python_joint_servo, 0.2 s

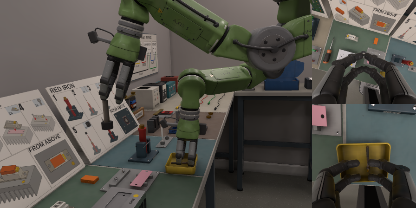R joints -46 -10 53 47 144 104 -82, 397 105 14, 10 1 -100, 9 -100 0, 16, tips 18 -16 131, 18 16 131, -18 16 131, -18 -15 131. L joints 14 -24 85 63 131 132 -139, 523 312 270, 33 9 -94, 24 -97 0, 1, tips 18 7 147, 18 -9 147, -18 -5 145, -18 5 145. Torso joints 829. Base. Camera 211 882 382, 33 -92 -21, -95 -32 -6
right.servo_j([-0.800, -0.172, 0.922, 0.828, 2.508, 1.813, -1.431])
right.gripper.move(0.016)
right.move_thumb(0.018, -0.016, 0.131)
right.move_index(0.018, 0.016, 0.131)
right.move_middle(-0.018, 0.016, 0.131)
right.move_ring(-0.018, -0.015, 0.131)
left.servo_j([0.251, -0.411, 1.489, 1.102, 2.294, 2.309, -2.424])
left.gripper.move(0.001)
left.move_thumb(0.018, 0.007, 0.147)
left.move_index(0.018, -0.009, 0.147)
left.move_middle(-0.018, -0.005, 0.145)
left.move_ring(-0.018, 0.005, 0.145)
torso.move(0.829)
base.move(0.000, 0.000, 0.000)

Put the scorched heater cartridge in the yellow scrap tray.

right.servo_j([-0.800, -0.189, 0.954, 0.839, 2.490, 1.851, -1.451])
right.move_middle(-0.018, 0.015, 0.131)
right.move_ring(-0.018, -0.016, 0.131)
left.servo_j([0.251, -0.412, 1.490, 1.103, 2.294, 2.309, -2.424])
left.gripper.move(0.000)
left.move_thumb(0.018, -0.007, 0.140)
left.move_index(0.018, 0.013, 0.136)
left.move_middle(-0.018, 0.013, 0.135)
left.move_ring(-0.018, -0.013, 0.136)
